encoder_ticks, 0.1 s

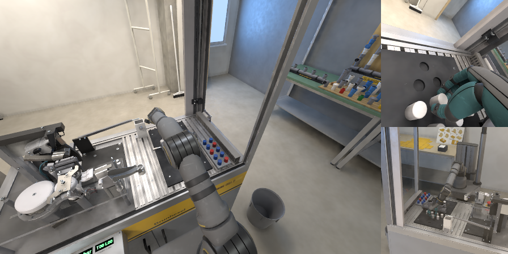R joints -7 50 -8 62 -28 52 73, 647 -49 18, -3 5 -100, 57 -82 -5, 15, tips 13 25 104, 18 54 105, 4 53 105. Torso joints 496. Base. Camera 16 123 618, 69 -33 -65, -43 -90 0
1968,2623,1953,2758,1728,2635,2875,15,13,25,104,18,54,105,4,53,105,496,0,0,2048

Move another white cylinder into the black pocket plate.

1947,2612,1935,2786,1707,2615,2905,18,13,25,104,18,56,105,4,55,105,496,0,0,2048
